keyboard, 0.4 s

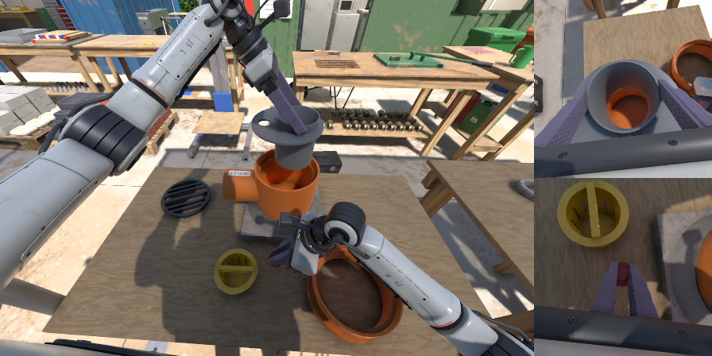R 22 529 218, -44 89 14, 30 0 95, 16. L 77 234 448, 60 80 -2, -4 0 -100, 108. Base. Camera 612, 0 71 70, 100 0 0

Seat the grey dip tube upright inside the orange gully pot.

R> x16 L> d8 f15 s6 e1 x18
